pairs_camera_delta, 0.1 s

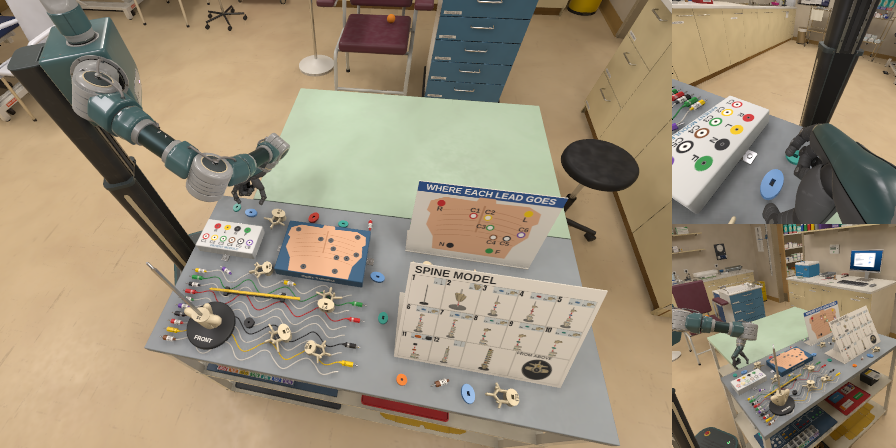R -305 -77 1196, -1 91 42, -100 -5 9, 42, tips 15 7 119, 15 86 119, 6 44 74, -10 40 66, -22 39 60. Base. Camera 969, -5 -58 -82

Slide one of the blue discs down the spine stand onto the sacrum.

position x=-3 y=+11 z=+8 rotation rx=+0.0 ry=+0.0 rz=+0.1 grip=+1 thumb thumb_x=+0 thumb_y=+0 thumb_z=+0 middle middle_x=+0 middle_y=+0 middle_z=+0 ring ring_x=-1 ring_y=+0 ring_z=+0 little little_x=+1 little_y=+0 little_z=+0
